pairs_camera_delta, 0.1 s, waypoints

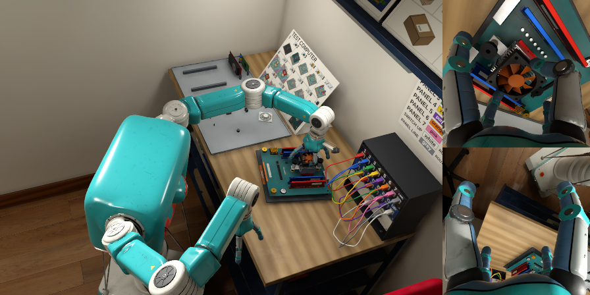R 44 264 1236, -6 68 73, -5 -73 68, 126, tips 0 -73 123, 72 0 123, 0 72 123, -72 0 123. L 344 41 1646, -6 67 74, 10 74 -67, 54, tips 0 33 123, 76 0 122, 0 -34 123, -76 0 121. Base. Camera 1326, 5 -68 -73

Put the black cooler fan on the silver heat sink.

R: position x=+0 y=+0 z=+0 rotation rx=-0.1 ry=+0.4 rz=+0.6 ring ring_x=+0 ring_y=+0 ring_z=+0 | L: position x=+0 y=+4 z=+5 rotation rx=+0.0 ry=+0.2 rz=+0.3 grip=-15 thumb thumb_x=+0 thumb_y=-17 thumb_z=-6 index index_x=+0 index_y=+0 index_z=+0 middle middle_x=+0 middle_y=+25 middle_z=-9 ring ring_x=+0 ring_y=+0 ring_z=+0 | base forward=+0 left=+0 turn_left=-0.1
